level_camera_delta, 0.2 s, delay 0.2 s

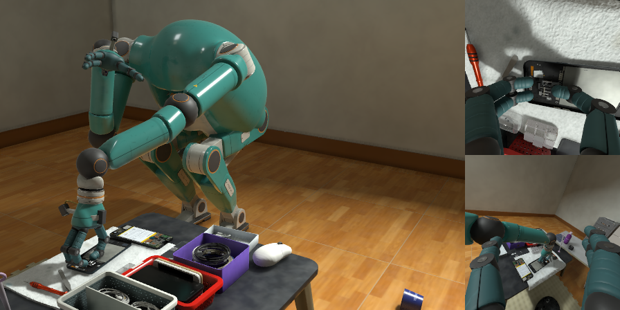R -321 200 1378, 32 12 -94, -88 -34 -34, 126, tips 0 -75 146, 12 74 147, -12 74 147. L -335 599 1041, -8 98 -20, 41 22 88, 25, tips 0 22 129, 12 -21 130, -12 -21 131. Camera 610, 0 30 95, 100 -1 0

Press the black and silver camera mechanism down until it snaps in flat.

L500493499500498501500t500500500i500500500m500500500
